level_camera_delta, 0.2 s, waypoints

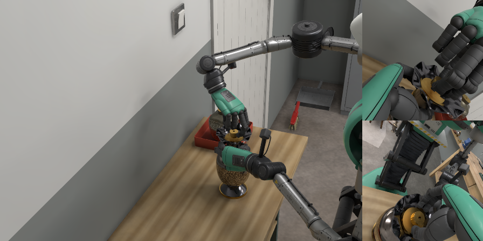R 124 849 1297, 0 100 -3, 69 -2 -72, 35, tips 15 21 125, 24 71 125, 6 72 125, -10 41 66, -21 39 60. L 121 905 1293, 7 31 95, 100 2 -8, 39, tips 15 -19 124, 23 -71 125, 7 -74 125, -10 -43 56, -22 -42 51. Base. Camera 1094, -3 53 85, 100 5 0

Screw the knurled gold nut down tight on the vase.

R499503500502445501501t500501500m500500500l500500500 L500506500499500500485t498471492i499513497m499515495r500501500l501501501 B500500500
